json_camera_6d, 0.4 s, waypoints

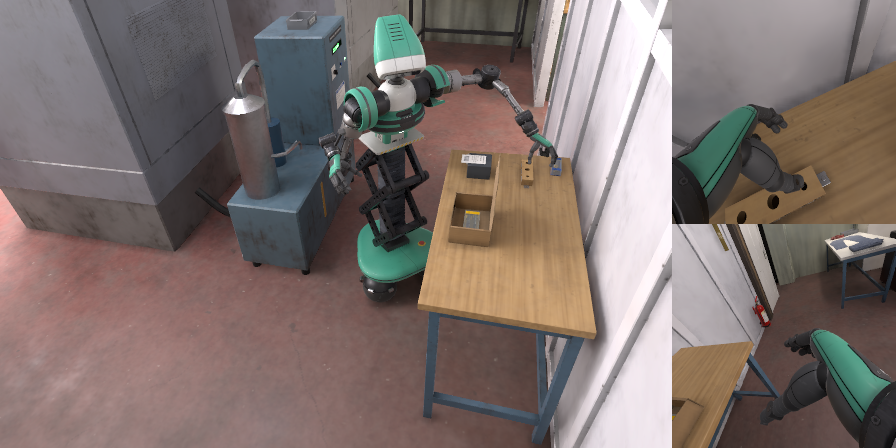R 73 -173 1864, 75 66 6, -45 58 -68, 96, tips 15 -12 123, 21 106 124, 4 106 125, -13 107 122, -28 104 102. L 944 -282 2102, -5 95 31, -93 -16 34, 75, tips 15 -2 124, 24 -92 125, 7 -92 125, -10 -40 66, -21 -39 60. Base. Camera 1302, -9 -77 -63
{"right": {"position": [0.073, -0.173, 1.864], "rotation": [0.481, -0.489, -0.728, -0.449, 0.576, -0.683], "gripper": 0.096, "thumb": [0.015, -0.012, 0.123], "index": [0.021, 0.106, 0.124], "middle": [0.004, 0.106, 0.125], "ring": [-0.013, 0.107, 0.122], "little": [-0.028, 0.104, 0.102]}, "left": {"position": [0.944, -0.282, 2.102], "rotation": [-0.370, 0.274, -0.888, -0.928, -0.159, 0.338], "gripper": 0.075, "thumb": [0.015, -0.002, 0.124], "index": [0.024, -0.092, 0.125], "middle": [0.007, -0.092, 0.125], "ring": [-0.010, -0.040, 0.066], "little": [-0.021, -0.039, 0.060]}, "base": [0.000, 0.000, 0.000]}

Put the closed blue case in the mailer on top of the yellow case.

{"right": {"position": [0.073, -0.173, 1.864], "rotation": [0.481, -0.489, -0.728, -0.449, 0.576, -0.683], "gripper": 0.096, "thumb": [0.015, -0.012, 0.123], "index": [0.021, 0.106, 0.124], "middle": [0.004, 0.106, 0.125], "ring": [-0.013, 0.107, 0.122], "little": [-0.028, 0.104, 0.102]}, "left": {"position": [1.005, -0.305, 2.149], "rotation": [-0.369, 0.274, -0.888, -0.928, -0.158, 0.337], "gripper": 0.059, "thumb": [0.015, -0.010, 0.124], "index": [0.024, -0.087, 0.125], "middle": [0.007, -0.087, 0.125], "ring": [-0.010, -0.040, 0.065], "little": [-0.021, -0.039, 0.059]}, "base": [0.000, 0.000, 0.000]}
